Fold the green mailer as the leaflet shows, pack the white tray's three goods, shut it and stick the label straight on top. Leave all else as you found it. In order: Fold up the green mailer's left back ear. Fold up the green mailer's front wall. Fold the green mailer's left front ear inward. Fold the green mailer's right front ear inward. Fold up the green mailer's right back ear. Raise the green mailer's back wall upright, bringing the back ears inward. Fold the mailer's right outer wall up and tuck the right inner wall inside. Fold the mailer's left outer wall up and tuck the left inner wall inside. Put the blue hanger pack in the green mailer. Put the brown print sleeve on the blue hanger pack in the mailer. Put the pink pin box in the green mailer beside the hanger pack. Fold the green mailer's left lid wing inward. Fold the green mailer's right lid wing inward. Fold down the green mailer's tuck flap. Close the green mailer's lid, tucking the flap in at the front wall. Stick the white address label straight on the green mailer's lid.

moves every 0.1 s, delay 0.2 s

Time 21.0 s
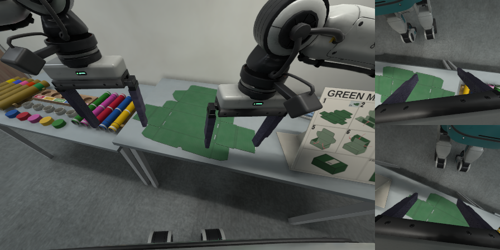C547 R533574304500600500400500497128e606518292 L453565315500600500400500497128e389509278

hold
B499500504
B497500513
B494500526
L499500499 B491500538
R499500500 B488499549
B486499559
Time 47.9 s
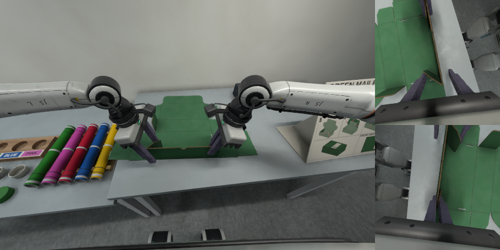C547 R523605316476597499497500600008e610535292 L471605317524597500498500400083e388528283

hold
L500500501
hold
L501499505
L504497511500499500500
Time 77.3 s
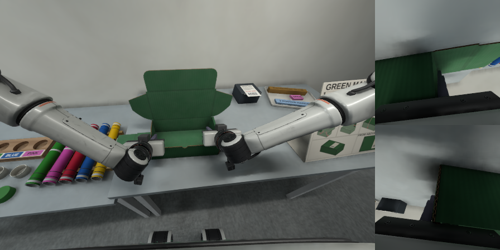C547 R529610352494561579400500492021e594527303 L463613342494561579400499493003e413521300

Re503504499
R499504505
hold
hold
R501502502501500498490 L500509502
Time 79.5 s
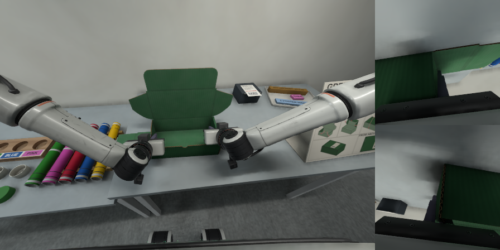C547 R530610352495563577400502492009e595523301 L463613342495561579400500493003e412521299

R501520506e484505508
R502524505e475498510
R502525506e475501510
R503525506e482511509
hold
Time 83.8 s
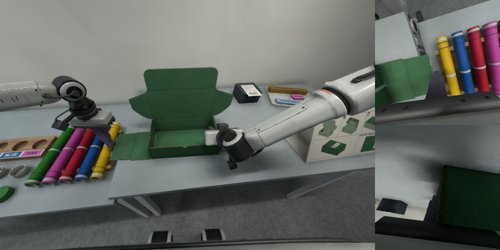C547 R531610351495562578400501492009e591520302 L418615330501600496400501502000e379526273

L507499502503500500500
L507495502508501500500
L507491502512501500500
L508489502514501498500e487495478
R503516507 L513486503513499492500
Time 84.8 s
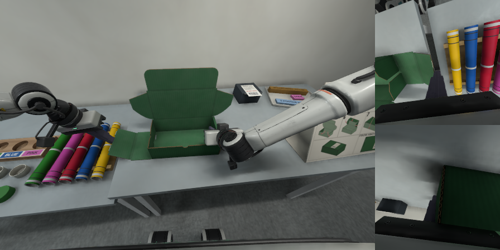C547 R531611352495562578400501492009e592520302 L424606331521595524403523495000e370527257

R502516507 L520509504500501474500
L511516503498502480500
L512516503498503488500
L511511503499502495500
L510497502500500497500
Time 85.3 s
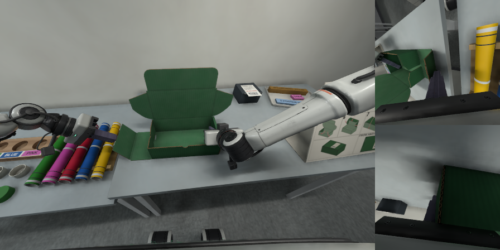C547 R531611352495562578400501492009e592520302 L436609332563574523425566495000e367535250

L513483502501499497500
L520473503501499498500
Re494518506 L525472503501499499540e501490501
L521486503501499500540
L515502502501499500540
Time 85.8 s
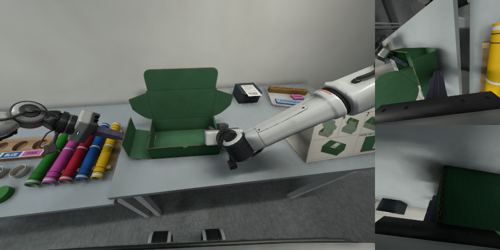C547 R531611352495562578400501492009e591520302 L442602332567570525428569496000e367535251

L513507502500499499540
L514505502500500498540
L510504502499501499540
L505504501499501500535
hold
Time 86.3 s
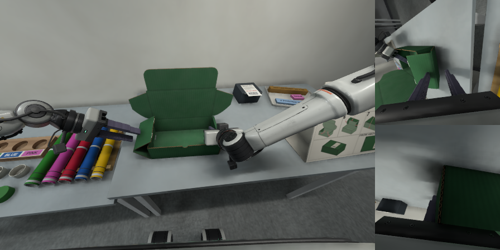C547 R531610352495562578400501492009e591520302 L449600333567569528430571496050e368534252

hold
L510503497499500501495
L520502495499500501475
L526499497499501504500
L527496500499501508468
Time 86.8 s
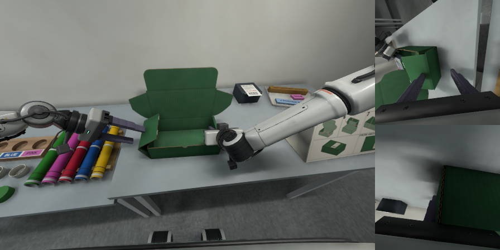C547 R531610352495562578400501492009e591520302 L453600332568568528430572495085e368534253

L528498501498501512500
L526501502498500516497e521472536
L518506507503497520500
L508511512509494521493
L501512513511493518500
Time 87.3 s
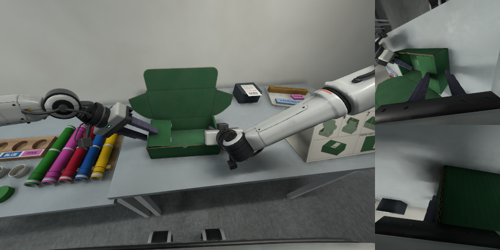C547 R531610352495562578400501492009e591520302 L467598332553580527418556494051e374525266

L497511513511494515500
L495511514511495514500
L494510513511495513496
L494509514512496513500
L495509514512497513500
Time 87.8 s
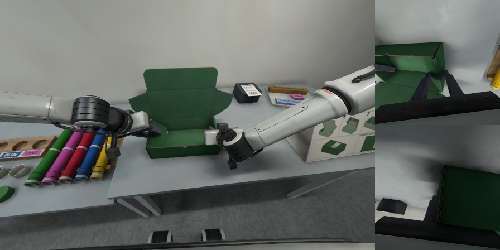C547 R531610352495562578400501492009e591520302 L467602337523584549405529494041e386516279

L495510514512497513500
L495511514513497513460
L497515515513498515500
L498519517512498516500e538514527
L497520515506499511500
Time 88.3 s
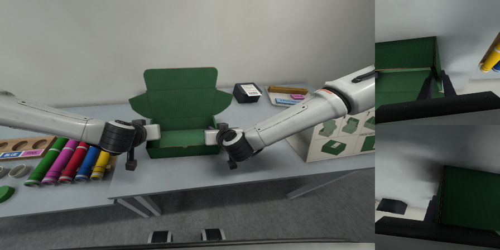C547 R531610352495562578400501493009e591520302 L465605343502572569401508494024e397520290

L495520511
R502516506 L494519509
L493518508
L491518508
L490518508
R501516506 L489518508
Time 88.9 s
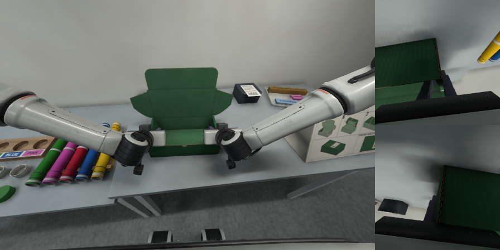C547 R531611352496563578400501494009e590520303 L466606346496564577400499495025e406522297

hold
hold
hold
L493511505498499502500
L495505503499500501500
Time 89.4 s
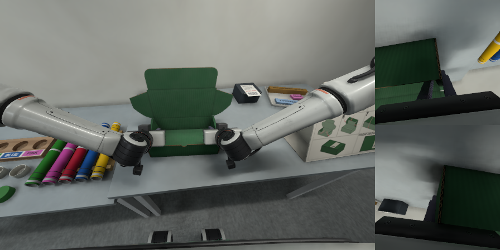C547 R531611352496563578400501494009e590520303 L465606345496564577400499495025e405522296

L495503502499501501500
L494502502
L493503503
L492504503
hold
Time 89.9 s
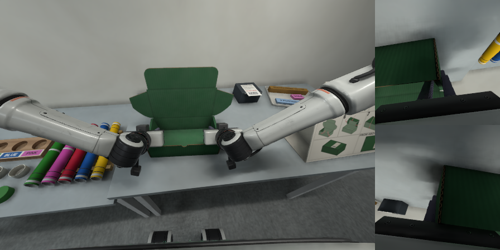C547 R531610352496563578400501494009e590520302 L465606345498564577400502496022e403522294

hold
hold
L498504503499500502519
L502505503499500501500
L503505503499501501500
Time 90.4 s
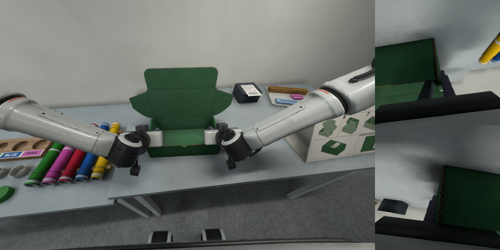C547 R531610352496563578400501494009e590520302 L465606345499564577400502497022e402522294

L503506503
R502516506 L502509505497500502500
L501512507496499503460
R501516506 L499513508496498504500
L499512508496498504500
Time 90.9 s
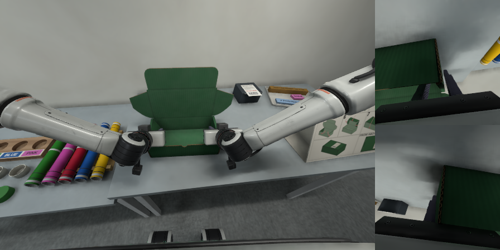C547 R531610352496563578400501494009e591520302 L466607345499565576400501497041e404523295

L498508506
L496506504
R501516506 L493506503
L490506503
L488506503
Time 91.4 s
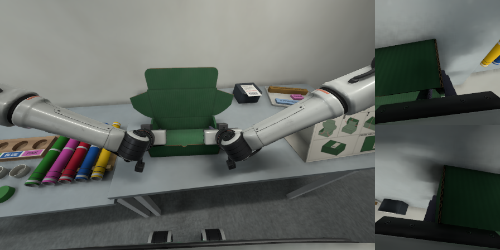C547 R531611352496563578400501494009e590520303 L465610347496568574400499496025e406524296

L486506503498499504500
hold
hold
hold
hold
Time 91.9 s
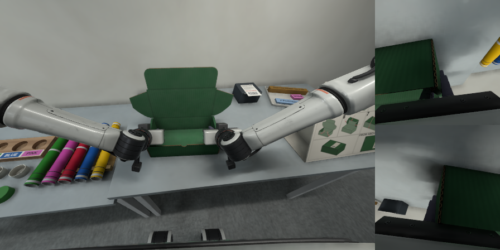C547 R531611352496563578400501494009e590520303 L464610347497568573400500497016e403523295

hold
hold
L496504508505500502497
L498503512510500501500
L498507512508500501500
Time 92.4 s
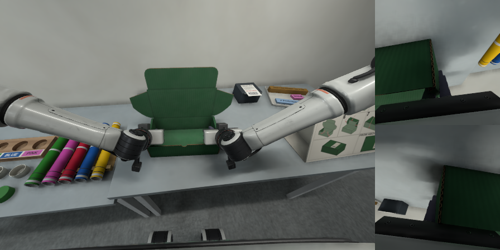C547 R531611352496563578400501494009e590520303 L463610347496568573400498496010e404523295

L498514509504501502504
R502516506 L498520508
L498524507
L498523507
L498523508
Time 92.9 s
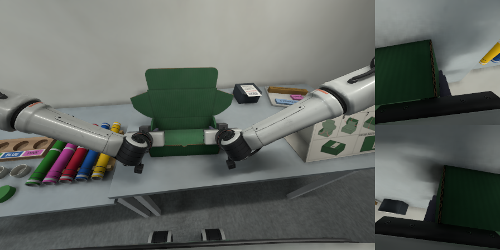C547 R531611353497563578400501495009e590520303 L464611349496563578400499495010e405526297

hold
hold
R501510504504499499500e503516502 L500513506502501501500
R502505502503500500500e510518499 L503506504500501500500
R510503501502501500500e514514496 L512504505500502500500
R519503500503502499500e517513494 L522504507500503501500
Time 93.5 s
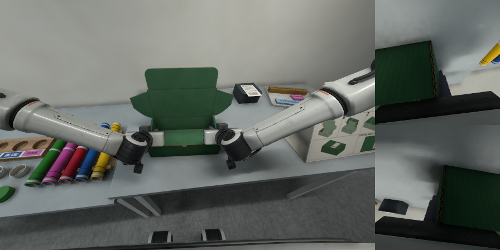C547 R531611352497563578400501495010e591521302 L463611348496565576400499495010e405526296

R524503499503502499500e524516490 L527503507501504501500
R524503499503502500500 L527503505501503501500e523502511
R524503499503502500500e523511488 L527503505501503500500e523503510
R525503498503502499500e518508489 L527503505501504500500e523504509
R524504497503502499500e505492495 L527503505501504501500
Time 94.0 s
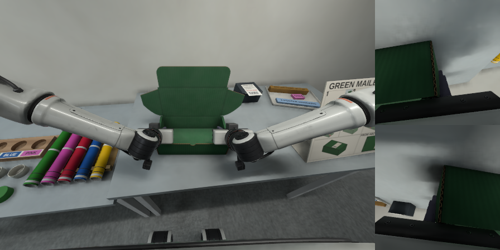C547 R542610350501563578400501500009e602525297 L474611350500565576400499501010e411525298

R524504498503502499500e492474501 L527503505501504501500
R523503498502502499500e489473501 L526504504501503500500
R521503499502502499500e498487498 L524504504501503500500
R514503499e504500497 L517504503
R507502500502501499500e504505499 L510503501
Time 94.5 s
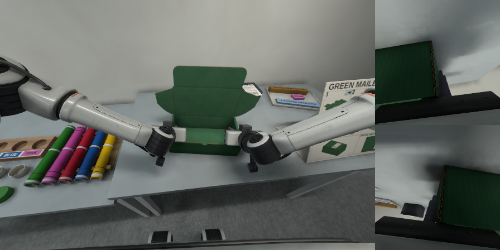C547 R553610349505563578400501506009e605517293 L486611353504565576400499506010e421526302

R502502501502500499500e501506501 L505503500
Re500504502
R501502501
hold
R500501500500500500500 L500500500500500500500
hold
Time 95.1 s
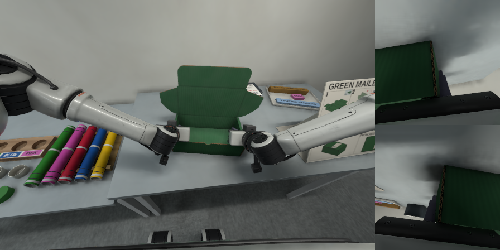C547 R557610349507563577400502508009e606516292 L490611354506566575400499508010e423526302

L500500501
hold
R500501500500500500525 L500501500500500500525
R500501500501500499500 L501502500
R501501501502499499500 L503503499501500501500
R501502501502499499500 L503503499502500501500
R501503500
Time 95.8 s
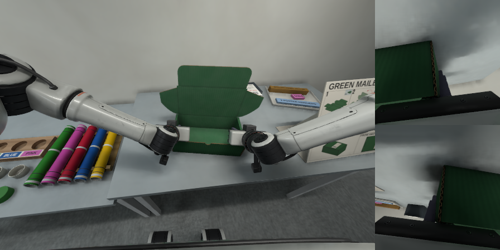C547 R557610348507563577400501508016e606516292 L490611354506566575400499508010e423526302

hold
hold
hold
R500502500 L501502500
R500497500e498499503 L501498500e503498501
R500489500e498491503 L501489500e503490501
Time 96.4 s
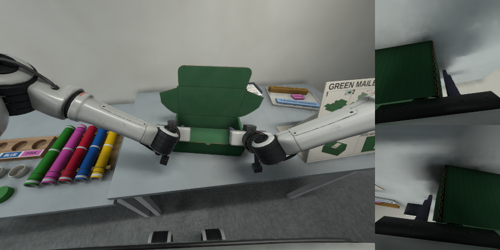C547 R557610349507563578400502507034e607516292 L490611354506566575400499509035e423526302

R500479501e499482502 L500480500e502482501
R500473501e500477500 L500474500501500500500e501476500
R500472500e500475499 L500473500e500474499
R500475500e500476499 L500475500e500476500
R500478500e500479500 L500478500e500478500
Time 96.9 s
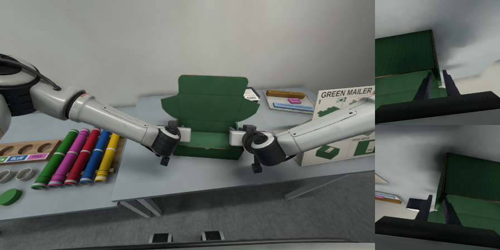C547 R557610349507562578400502507034e607517292 L490611353506564576400499509035e424528302

R500479500e500479501 L500479500e500479500
R501478500e499479501 L500478500e500478500
R500480500e499479501 L500479500e500479500
R500485500e498483503 L500484500e501482501
R500492500e498491503 L500493500e502490500
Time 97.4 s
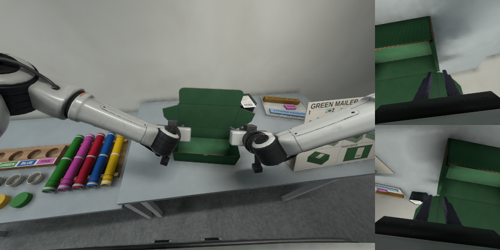C547 R557609348507562578400502507034e607517291 L490610353506564576400499509035e424527302

Re499497501 L500499500
hold
hold
hold
R498499499 L500498499
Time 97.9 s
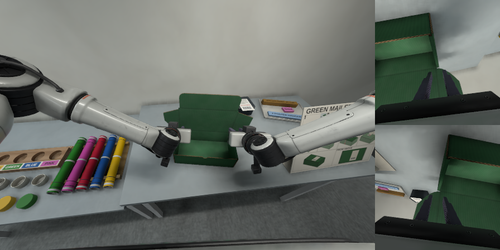C547 R557611348507562578400502507034e606517292 L490613353506564576400498509035e424527302

R490496494e499505502 L500493490
R481493488e496512505 L500488481
R473490483e491517509 L500486477
R468488481e483514513 L501487480
R472490484e480506513 L501492488
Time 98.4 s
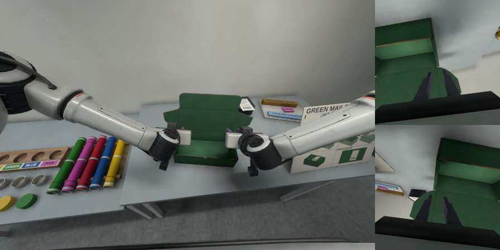C547 R551609345507562578400502507034e605519293 L490609348506564576400499509035e424525302

R480493488e482501510
R489496493e488500506
R495498497
hold
hold
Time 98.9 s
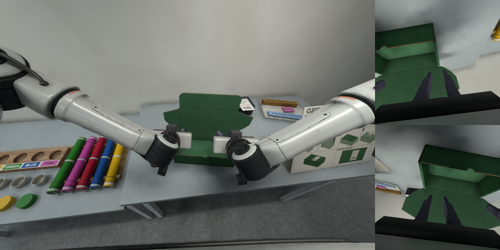C547 R540604338507562578400502507034e597522299 L491605343506564576400499509035e424523302

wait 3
R501499499 L499499498
R501499498
L500499499
L500499500
hold
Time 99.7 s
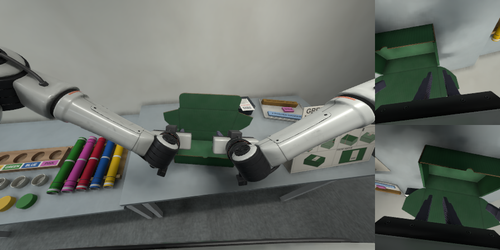C547 R540604338507562578400502507034e597522299 L490605343506564576400499509035e423523302

hold
B500500501
B500500505
B500500512
B500500519
B499500525
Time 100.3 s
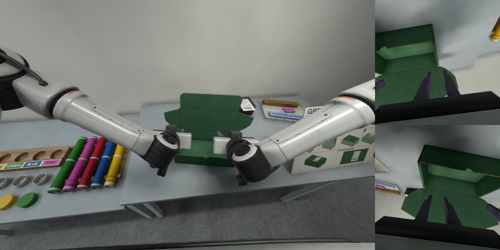C547 R540604338507562578400502507034e597522298 L490605343506564576400498509035e424523302

L499500500 B499500531
B499500537
B500500543
R499500500 B500500549
B499500554
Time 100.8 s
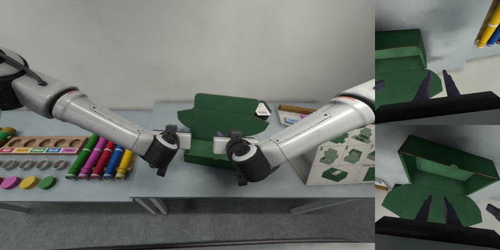C547 R540604338507562578400502507034e598522297 L490605343506564576400498509035e425523303

B499500559
R500499500 L499500499 B499500564
B499500568
B498500571
R499500500 B498500574
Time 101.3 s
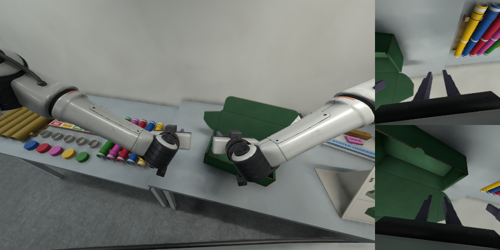C547 R540604338507562578400502507034e599522296 L490605343506564576400499509035e425523304

B499500577
B499500580
B499500582
L500500500500499500500 B499500583
B499500584
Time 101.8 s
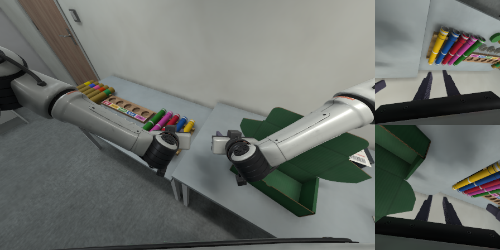C547 R540604338507562578400502507034e599522296 L490605343506564576400499509035e426523304

L500500500 B498500584
B498500584
B498499583
B499499582
B499500580
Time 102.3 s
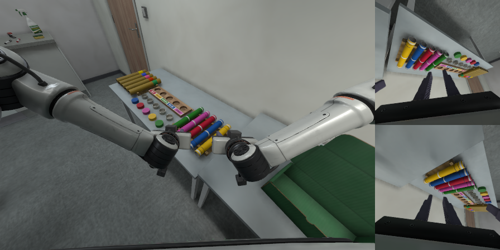C547 R540604338507562578400502507034e599522296 L490605343505564576400499508035e426523304

B499500577
B499500574
B499500572
B499500568
B499500564
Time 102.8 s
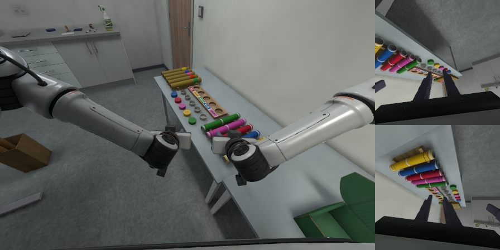C547 R540604338507562578400502507034e599522296 L490605343505564576400499508035e425523304

B499500559
B499500554
B499500549
R501500500 L501500500 B499500544
B499500538
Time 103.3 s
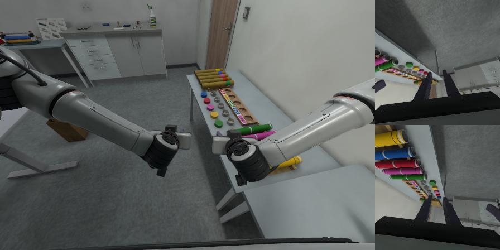C547 R540604338507562578400502507034e598522297 L490605343505564576400499508035e425523303

B500500531
B500500525
R501500500 B500500519
L501500500 B500500513
L501500500500501500500 B500500506
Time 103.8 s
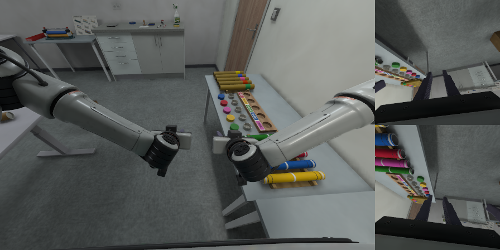C547 R540604338507562578400502507034e598522298 L490605343505564576400499508035e424523302

B497500501
B491500500
B484500500
B476500501
B469500501
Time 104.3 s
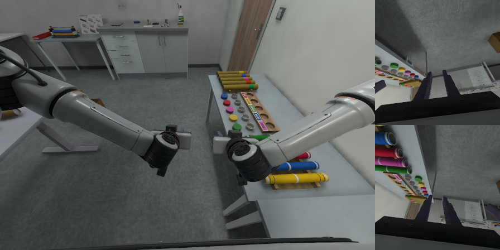C547 R540604337507562578400502507034e597522299 L490605343506565576400499509035e423523302

B462500502
B456500502
B450500502
B444500501
B440500501
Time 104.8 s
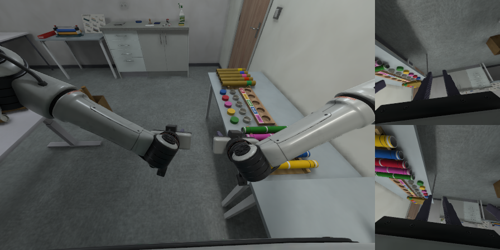C547 R540604338507562578400502507034e597522301 L490605343506565576400499509035e423523304

B436500502
B434500503
B431500502
B430500502
B429499502
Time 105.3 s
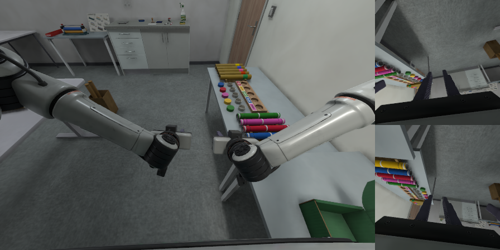C547 R540604338507562578400502507034e597522302 L490605343506564576400499509035e423523305

B429499503
B430500502
B433500502
R500500500 B435500502
B439500502
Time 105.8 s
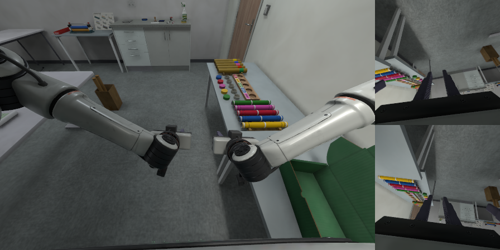C547 R540604338507562578400502507034e597522303 L490605343506564576400499509035e423523306

B443500502
B448500502
B453500502
B459500501
B466500501
